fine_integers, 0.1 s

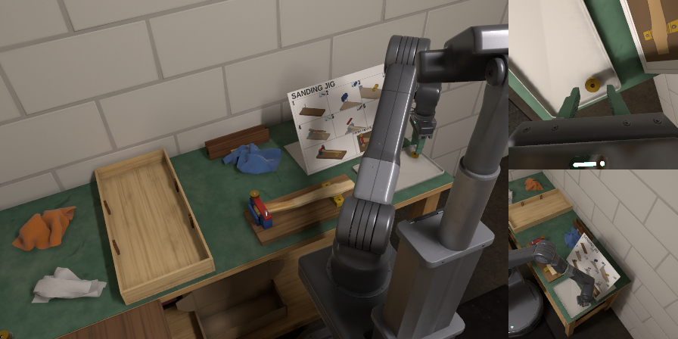R 457 -481 54, 0 0 -100, 94 -35 0, 44. Base. Camera -489 429 1050, 72 -22 -66, -36 -93 -7
45687,-48054,5423,-25832,-17852,-34,4442,0,0,0

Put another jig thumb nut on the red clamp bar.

45611,-48070,4867,-25838,-17847,-43,4442,10,12,-1
